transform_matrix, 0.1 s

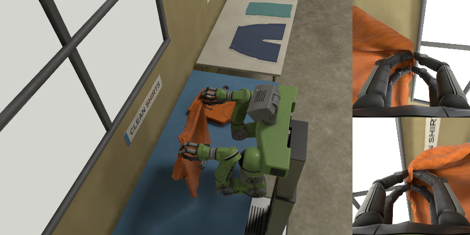R 436 -169 1456, 98 0 -19, -19 4 -98, 0, tips 18 -10 144, 18 6 142, -18 7 143, -18 -9 144. L 436 221 1456, 98 0 -18, 18 3 98, 0, tips 19 9 144, 18 -5 142, -18 -8 143, -18 8 144. Base. Camera 44 976 2710, 30 -58 -76, -94 -31 -13
right matrix: -0.008 -0.187 0.982 0.436 -0.999 0.038 -0.001 -0.169 -0.037 -0.982 -0.188 1.456; gripper: 0.000; thumb: 0.018 -0.010 0.144; index: 0.018 0.006 0.142; middle: -0.018 0.007 0.143; ring: -0.018 -0.009 0.144
left matrix: -0.008 0.180 0.984 0.436 0.999 0.034 0.002 0.221 -0.033 0.983 -0.180 1.456; gripper: 0.000; thumb: 0.019 0.009 0.144; index: 0.018 -0.005 0.142; middle: -0.018 -0.008 0.143; ring: -0.018 0.008 0.144
base: 0.000 0.000 0.000

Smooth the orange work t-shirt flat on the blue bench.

right matrix: -0.008 -0.175 0.984 0.428 -0.999 0.036 -0.001 -0.168 -0.036 -0.984 -0.176 1.459; thumb: 0.018 0.017 0.127; index: 0.018 -0.030 0.116; middle: -0.018 -0.029 0.117; ring: -0.018 0.030 0.115
left matrix: -0.009 0.174 0.985 0.428 0.999 0.033 0.003 0.222 -0.032 0.984 -0.175 1.459; thumb: 0.019 -0.018 0.127; index: 0.018 0.030 0.116; middle: -0.018 0.030 0.115; ring: -0.018 -0.031 0.115
base: -0.033 0.003 0.000
